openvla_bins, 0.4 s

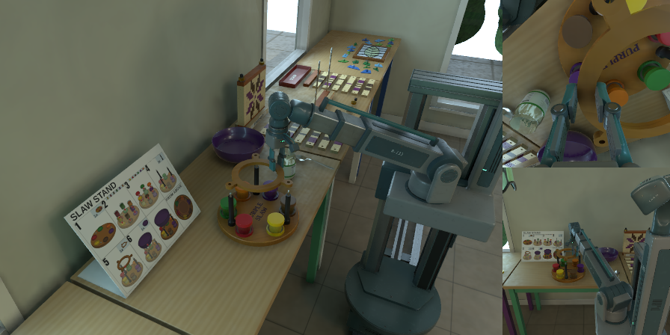R 89 -10 1346, 0 82 58, -83 32 -45, 22. Base. Camera 971, 0 -82 -58

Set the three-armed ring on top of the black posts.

129 129 128 129 128 129 26 128 128 128
